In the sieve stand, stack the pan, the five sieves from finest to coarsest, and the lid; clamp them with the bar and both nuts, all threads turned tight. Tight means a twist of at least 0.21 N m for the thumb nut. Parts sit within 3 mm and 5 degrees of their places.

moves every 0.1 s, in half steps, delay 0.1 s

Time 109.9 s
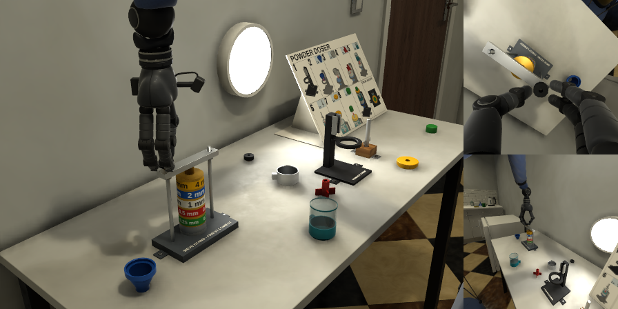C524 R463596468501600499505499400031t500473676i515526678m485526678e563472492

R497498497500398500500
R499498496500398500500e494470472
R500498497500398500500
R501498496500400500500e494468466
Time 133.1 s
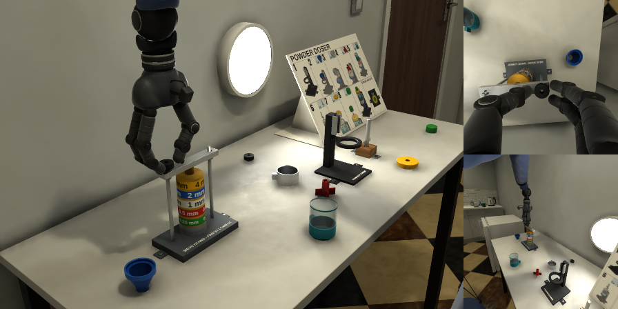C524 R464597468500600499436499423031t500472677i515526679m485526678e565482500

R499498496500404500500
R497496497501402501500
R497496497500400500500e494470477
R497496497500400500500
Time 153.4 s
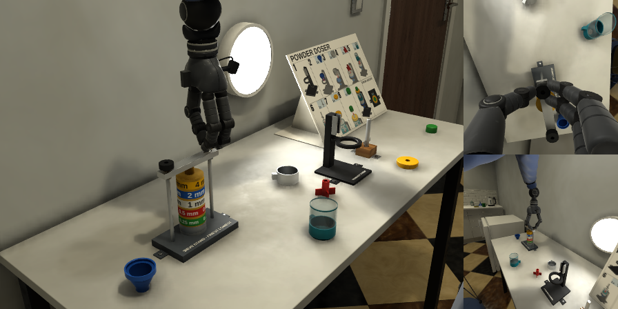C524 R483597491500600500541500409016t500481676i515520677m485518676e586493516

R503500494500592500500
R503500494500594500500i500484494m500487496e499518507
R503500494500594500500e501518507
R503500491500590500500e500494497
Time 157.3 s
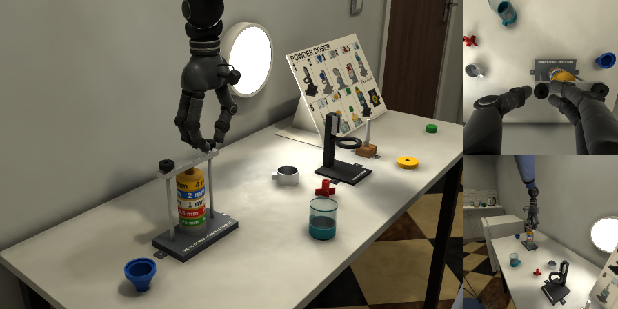C524 R484596490500600500443500418031t500472677i515526678m485526678e587479509

R497498497500402500500e494476483
R499500499500402500500
R497496497500402500500e493474482
R497496497500404500500
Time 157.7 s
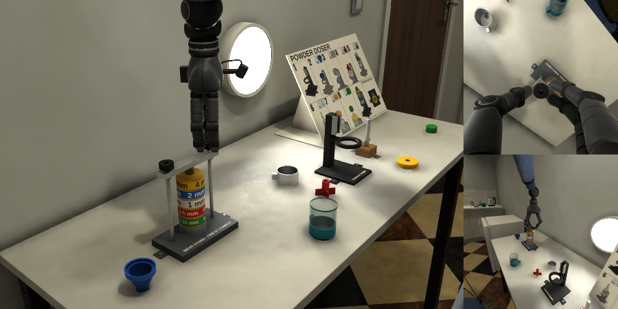C524 R483596491500600500513500401031t500472677i515526678m485526678e586473505

R499498496500402500500e493474479
R500498497500400500500
R500498497500398500500e491472477
R499496496501398501500
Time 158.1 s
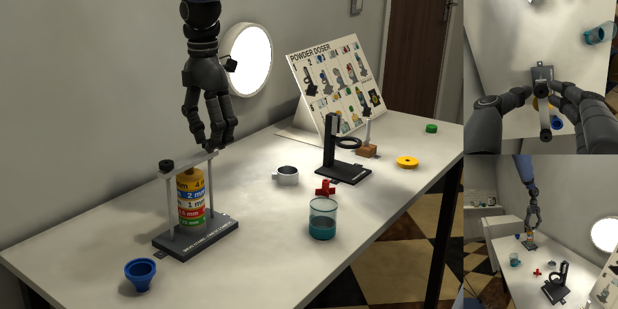C524 R483596490501600500577499436031t500472677i515526678m485526678e584466500

R499498496501398501500e491472475
R499498496500398500500
R501498496500398500500e490474473
R501498496500398500500
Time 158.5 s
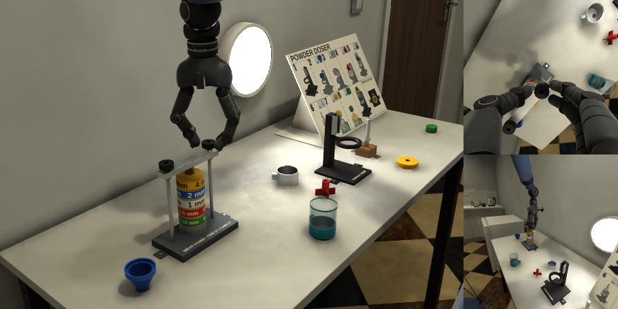C524 R483597490501600500600499507031t500472677i515526678m485526678e582459493

R501498496500398500500e489474472
R500498497500398500500
R501498496500400500500e487474468
R503498497500398500500
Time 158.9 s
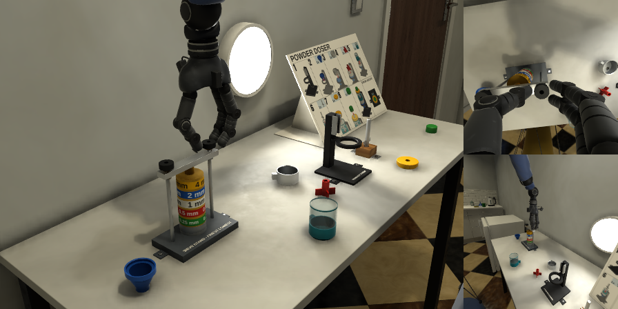C524 R483597490500600500567499575031t500472677i515526678m485526678e580452486

R503496497500398500500
R501496499500398500500t500506500i500494500m500496501e483476466
R503498497500400500500
R501498496500404500500i500494500m500495500
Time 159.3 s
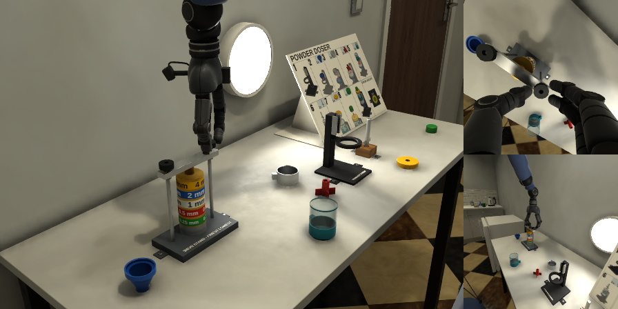C524 R484597490500600500497500600026t500475677i515523679m485524678e577446478

R500498497500436500500t500502499i500498499m500498499
R501498499500474500500t500509496i500493497m500493497
Rt500517493i500487495m500488495
hold
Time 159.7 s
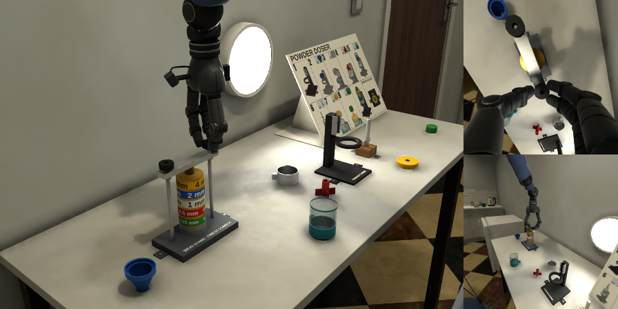C524 R484597490500600500459500591019t500478676i515520678m485520677e576444475

R499496499500504500500t500522491i500484494m500486495
R499496499500536500500t500525488i500481492m500484494
R499496499500574500500t500524489e513532544
R497496497500594500500i500482493m500485495e529570590
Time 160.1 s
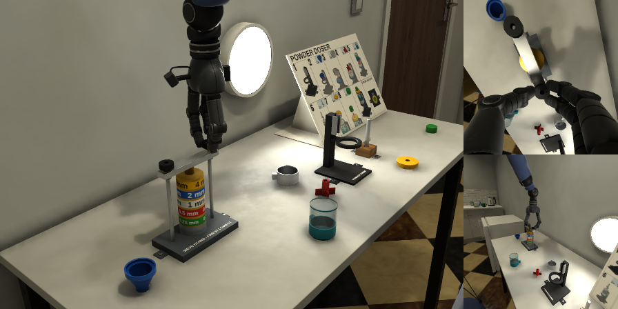C524 R484597490500600500476500597016t500480676i515518677m485518677e578447479

R499496499500600500500t500523490m500486495e536596614
R499496501500602500500t500521490i500483493m500486495
R497496500501602499500
R497496497501604499500t500521491i500485494m500489496
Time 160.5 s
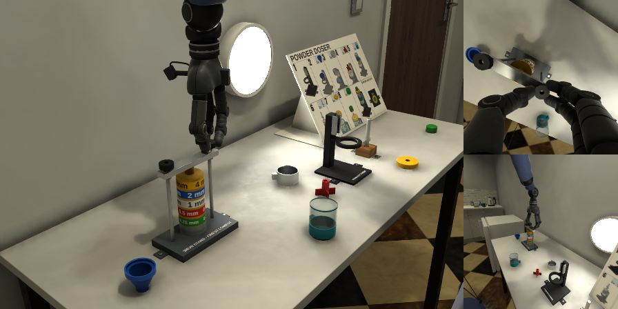C524 R483597490500600500547500588016t500479676i515518677m485517677e583462496

R499496499500604500500
R500496500500600500500
R500496500500598500500i500485494
R500496500501600499500e500534523
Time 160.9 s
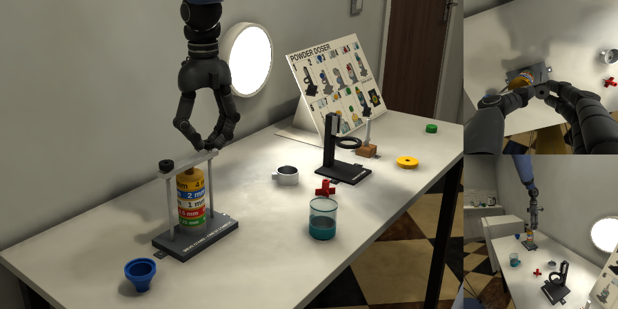C524 R483597490500600500595500532016t500479676i515518677m485518677e585470503

R500496500501600499500
R500496500501600499500
R500496500500598500500e503530520
R501496501501592501500e501516510
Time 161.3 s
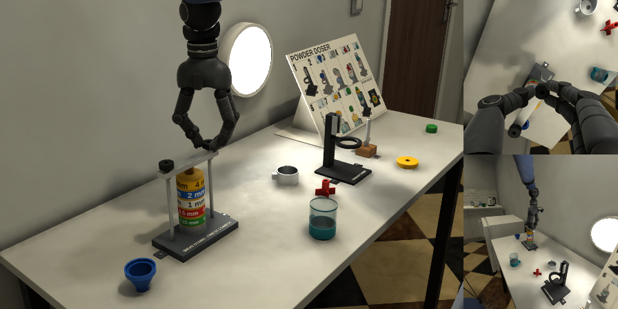C524 R483597490500600499591499458016t500479676i515518677m485518677e586476507

R501494501503586500500e500510506
R501494499501588499500t500519492
R501496499500592500500e502526516
R503496500500596500500
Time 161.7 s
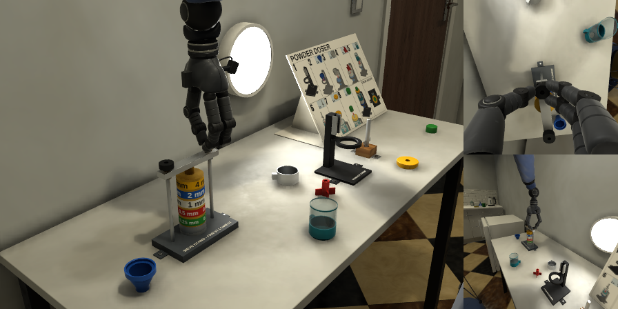C524 R483597491500600500545500411016t500480676i515519677m485518677e586480509

R501494499500600500500
R501496499501600499500e500528514
R501496499501598499500
R501494496501598499500t500517493i500485494m500488496
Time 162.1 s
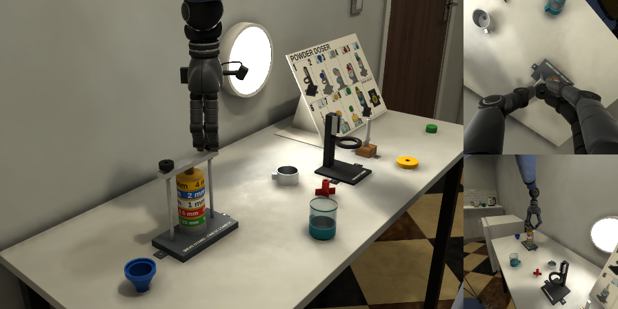C524 R483597491500600499473500404016t500480676i515519678m485519677e587486513

R501494496501600501500e501526513
R500494497501600501500
R500496497500598500500m500489496
R500496497500596500500e497522509
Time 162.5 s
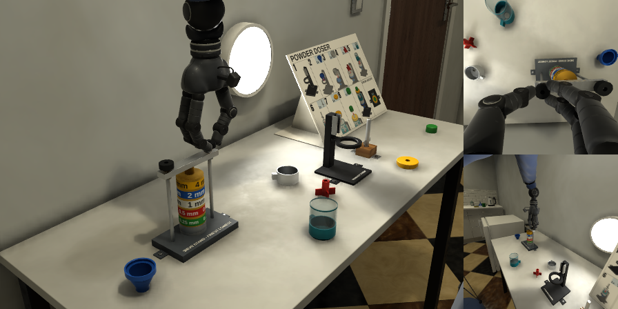C524 R484597491499600500415499447016t500480676i515519678m485519677e588492516

R500494497501596499500
R499494496501594499500e494500497
R497496497500590500500e499486493
R499494496500588500500t500512496i500490497m500493498
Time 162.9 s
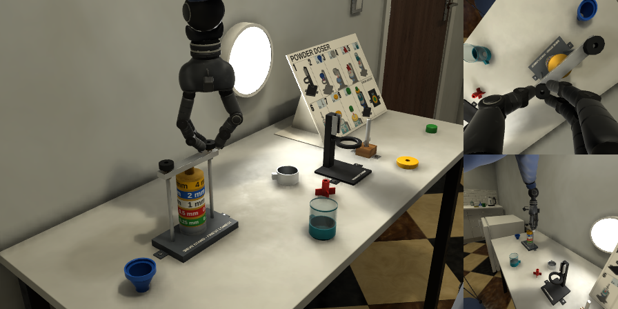C524 R484597490500600500401500515016t500480676i515519677m485518677e587491515

R499494499500590500500t500503499i500498500m500499500e497516506
R499496499500590500500t500499500i500501500m500501500
R500496497501564501500t500498499i500503500m500503500
R500496497500526500500t500498499i500504500m500504500
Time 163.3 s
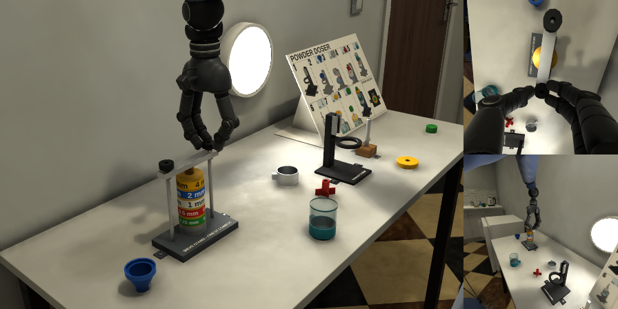C524 R484597490500600500430500571020t500477677i515520678m485519677e587495517

Rt500498499i500504500m500504500
Rt500498500
hold
Rt500499500i500502500m500502500
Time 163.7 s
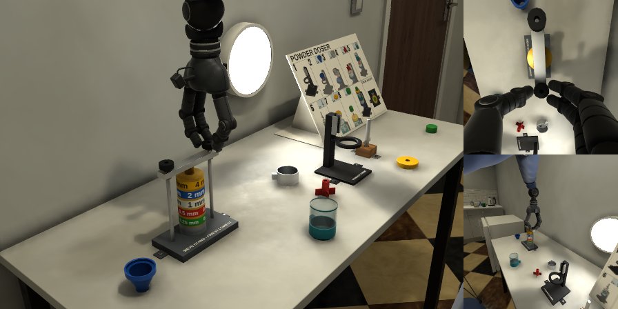C524 R484597490500600499434500575027t500475676i515524678m485523677e587495517

R500498497503486500500t500498500
R500498497501448501500m500502501e500488494
R500496497500418500500t500499501
R501494499500406500500
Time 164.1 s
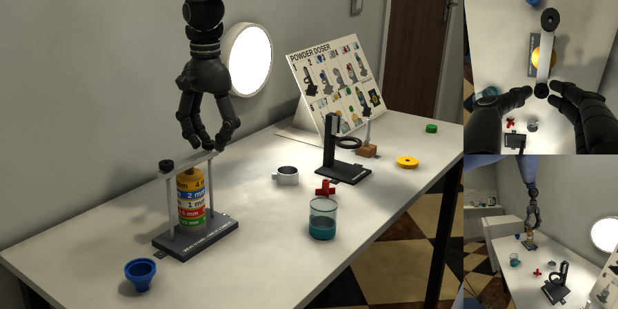C524 R484597490500600500413500549030t500473676i515526678m485525678e587492516

R501498499500404500500e499482493
R500498500500404500500
R499498499500404500500e497478489
R499498499500404500500
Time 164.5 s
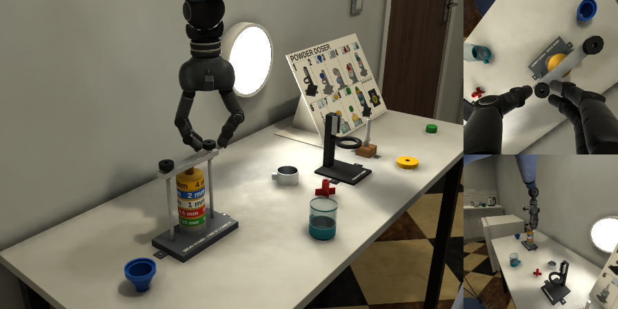C524 R484597491500600500402500479030t500473677i515526678m485526678e587487514

R497496497500402500500
R497496497500402500500e496478487
R499498499500400500500
R500496497500400500500e494476486
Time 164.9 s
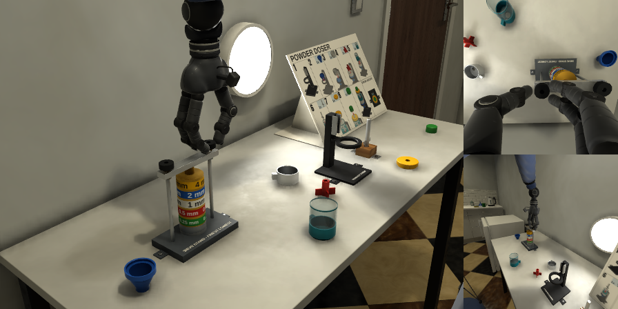C524 R483597491500600499441500419030t500473677i515526678m485526678e587482511

R499498496500400500500
R497498497500402500500e493476484
R497498497500400500500
R499496496501400501500e493474482
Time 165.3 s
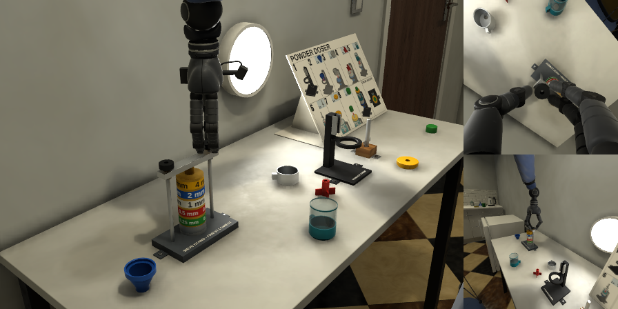C524 R483597491500600499512499401030t500473677i515526678m485526678e586476507

R499498496501400501500
R497496494500402500500e493472479
R499498493500402500500
R500496494500400500500
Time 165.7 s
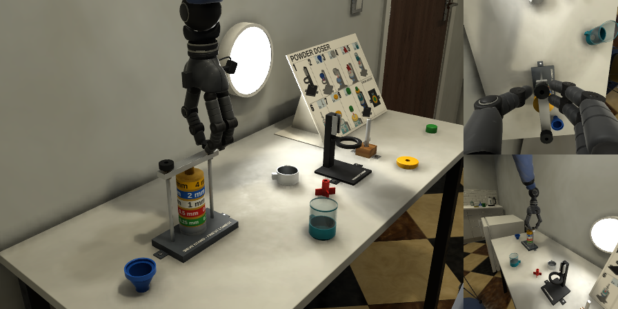C524 R483597490500600500576500435030t500473677i515526678m485526678e584469502

R501498496500400500500e491472477
R499496496500400500500
R500496494500400500500
R500498494500400500500e491474475
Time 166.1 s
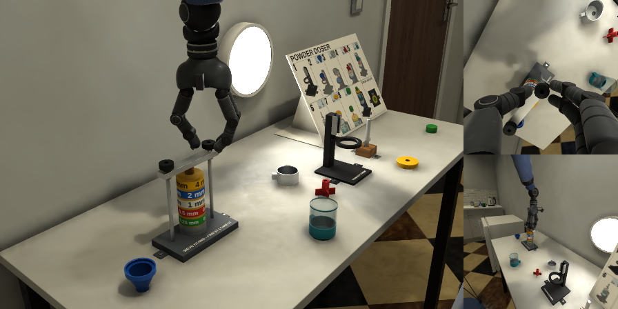C524 R483597490501600500600499504030t500473677i515526678m485526678e582463497

R500498494499398501500
R500496494500398500500e490470470
R503498497500396500500
R501498496500396500500e488472466
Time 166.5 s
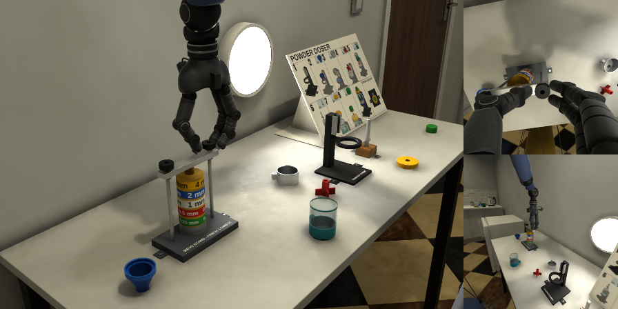C524 R483597490501600500568500573030t500473677i515526678m485526678e580456490

R501498496500396500500
R501496496500396500500
R503496497500396500500t500506500i500495500m500495500e486474466
R503496500499396501500
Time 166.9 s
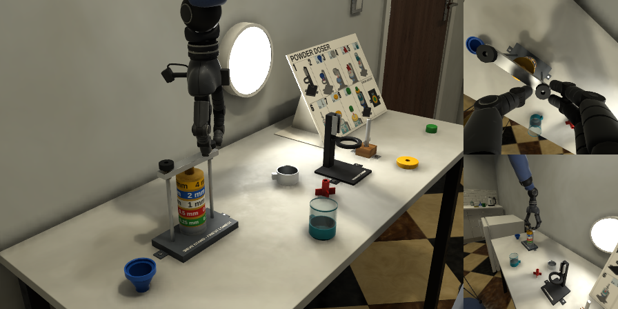C524 R483597489500600500497500600029t500474677i515525678m485525678e578449481

R501498499500410500500t500506500i500495500m500494500
R501498499500446500500t500502500i500498500m500498500
Rt500512495i500491497m500492497
R500498497t500521491i500484494m500485494
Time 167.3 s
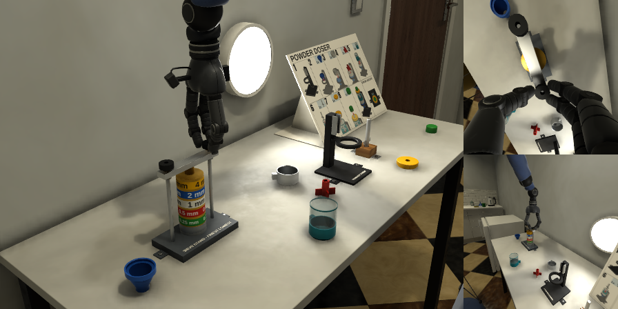C524 R484597490500600500456500590020t500479677i515521678m485521678e577446477

Rt500522490i500484494m500484494
R499496496500514500500t500520492
R499496496500552500500t500519492m500486495
R496496496500588500500e525560578
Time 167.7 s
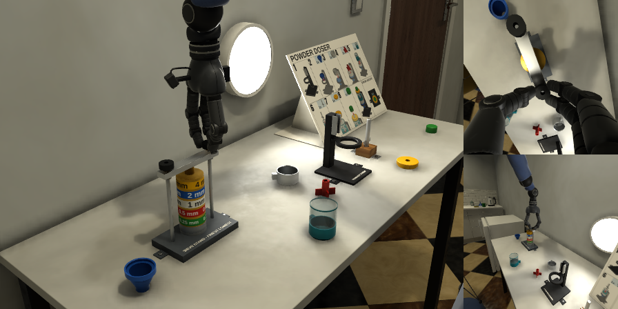C524 R484598489500600500471500596017t500481676i515520677m485520678e577447479

R497496497500602500500t500518492i500486495e536596614
R499496499500602500500t500516493i500487495m500486495e526588593
R499496499500602500500
R499496496501600499500i500488496m500488496
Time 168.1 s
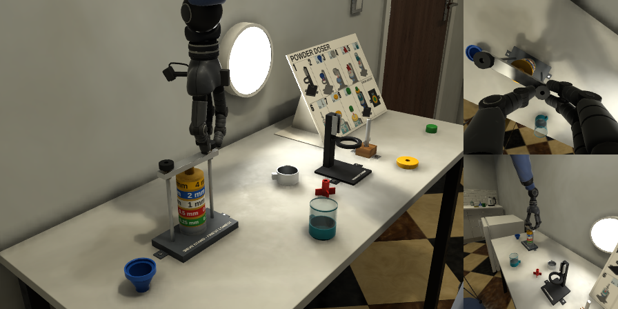C524 R483598490500600500545500589017t500480676i515519677m485519678e583463497

R499496496501598499500
R500496497500600500500
R500496497500600500500e502534524
R500496497500600500500
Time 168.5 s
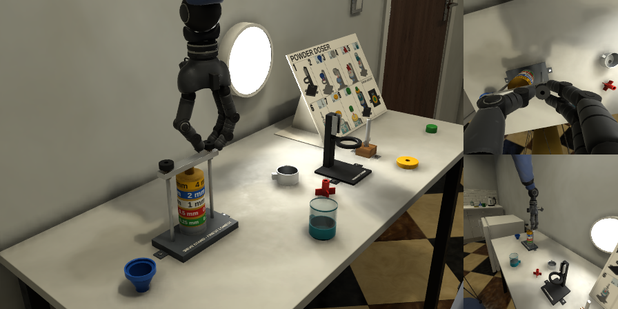C524 R483598490500600500594500535017t500480676i515519677m485519678e584470503

R500496497500600500500
R500496497500596500500e500530520
R501496496500590500500
R501496496501588499500t500516494i500489496e499514507
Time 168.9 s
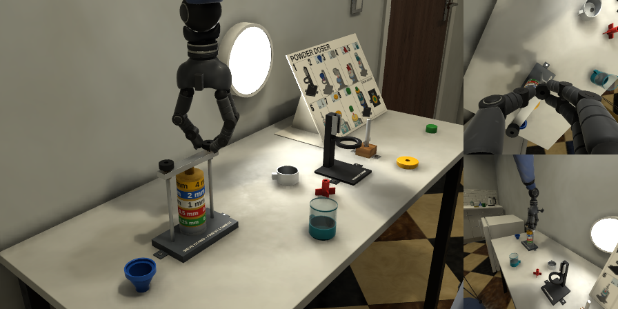C524 R482598490500600500594500465017t500480676i515519677m485519678e585476507

R501496496500592500500m500489496
R500496494500596500500e499524513
R501496496500598500500
R500496494500600500500
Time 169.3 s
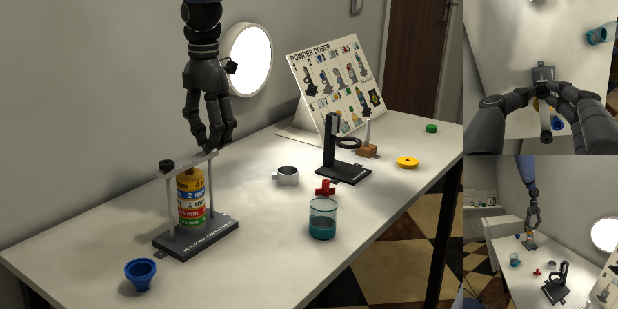C524 R483598491500600500548500412017t500480676i515519677m485519678e586480510

R500496494500600500500e500528514
R500496494500598500500t500515494i500490496m500490496
R500496494500596500500i500490497
R500496494500596500500e499528513
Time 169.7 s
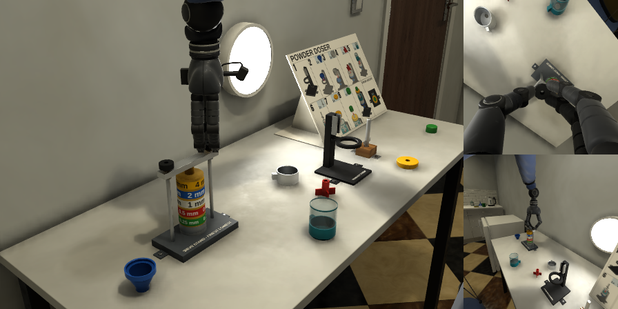C524 R483598491500600500477500403017t500480676i515519677m485519678e587486513

R500496494500596500500
R499494493500596500500
R497496494500596500500e496526510
R497496494500594500500
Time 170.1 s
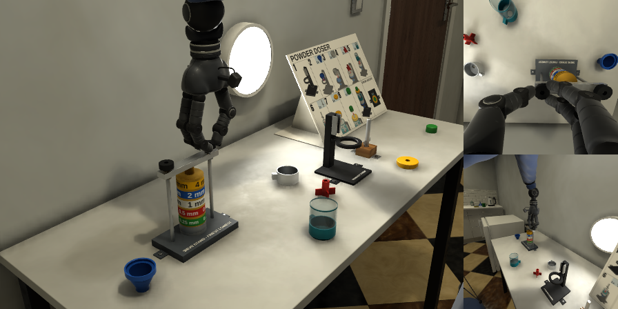C524 R484598491500600500419500442017t500480676i515519678m485519677e587491515

R497494494500592500500
R497496494500588500500e499498499
R497494494500590500500e500480492
R497494494501594501500
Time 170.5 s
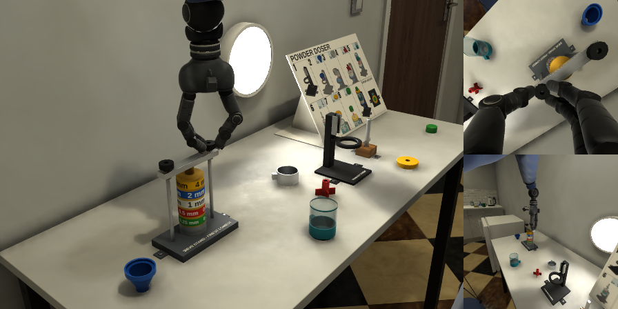C524 R484598490500600500400500507017t500480676i515519678m485519677e587492515

R497494494501594501500t500509497i500494498m500494498e499518507
R497494494500596500500t500502500i500499500m500499500
R497496494500592500500t500499500i500501500m500501500e496520507
R499496496500562500500t500498500i500503500m500502500
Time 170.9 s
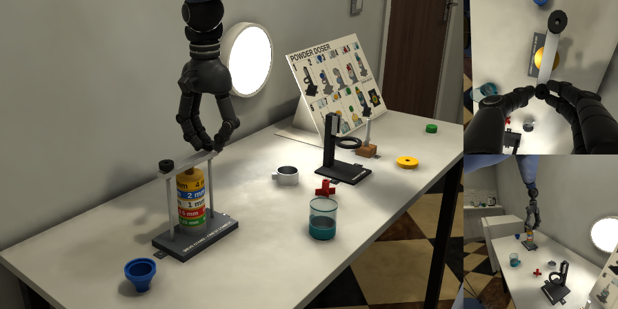C524 R484597490500600500428500569020t500478677i515520678m485520678e587495517

Rt500497499i500504499m500503499
Rt500495500i500505500m500504500
Rt500496500i500505500m500505500
R500498497501496501500i500503501m500503501
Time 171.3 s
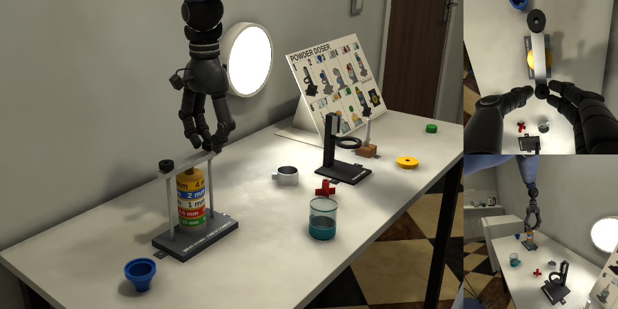C524 R483597490500600500435500576029t500473677i515525678m485524678e587496517

R500498497500464500500i500501500m500502500
R501498499500426500500e500488494
R500496500500408500500
R500496500500406500500
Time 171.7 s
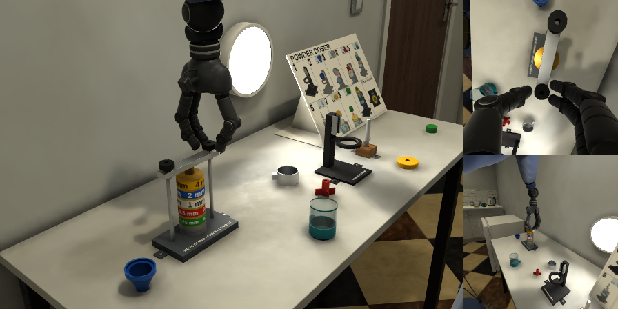C524 R484597490500600500408500540031t500473677i515526678m485526678e587493516

R499496499500404500500e500480492
R500498497500404500500
R500496497500406500500
R499498499500404500500e499480490
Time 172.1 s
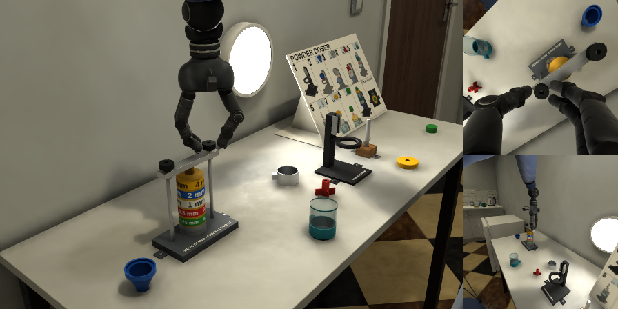C524 R484597490500600500405500470031t500473677i515526678m485526678e587489514

R499498499500404500500
R499496499500404500500
R499498499500404500500e497478489
R499498499500404500500
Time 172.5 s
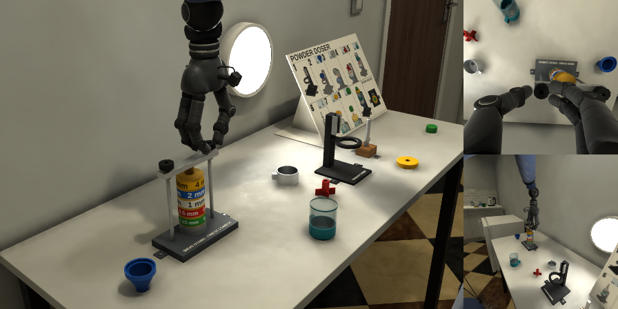C524 R483598491500600499448500414031t500473677i515526678m485526678e586483511

R499496499501404501500e496474484
R497498497500400500500
R499496496500400500500
R499498496500400500500e494474483
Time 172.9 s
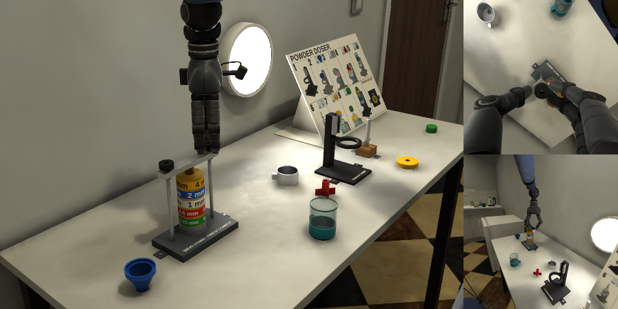C524 R483597491500600500519500402031t500473677i515526678m485526678e586477508

R499498496500400500500
R499496496500402500500
R500498494500400500500e494474480
R500498494500400500500
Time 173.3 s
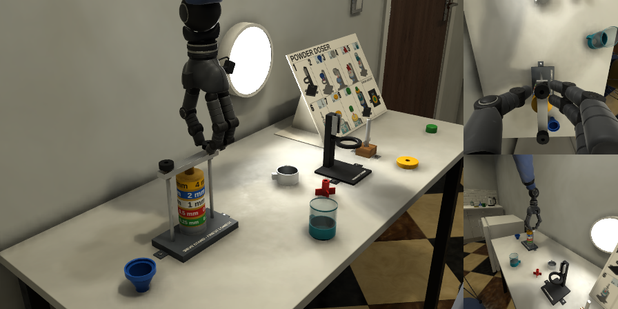C524 R483598490501600500581499441031t500473677i515526678m485526678e584471503

R499496496500400500500e494470477
R499496496499400501500
R500496494499400501500
R501498496501400501500e491472475
